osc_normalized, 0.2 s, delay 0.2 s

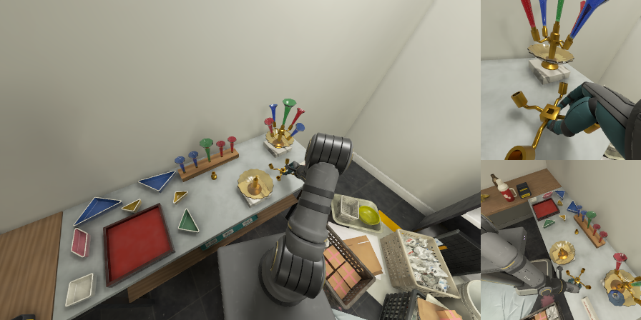R 508 -188 60, 32 38 -87, 75 -66 -2, 14, tips 12 20 104, 12 55 105, 6 37 53. Camera 39 179 769, 63 -16 -76, -21 -98 3

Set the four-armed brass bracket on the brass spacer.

[0.018, 0.023, 0.077, -0.006, 0.019, -0.217, 1.00, 0.005, 0.027, -0.019, 0.006, -0.032, -0.019, 0.000, 0.000, 0.000]
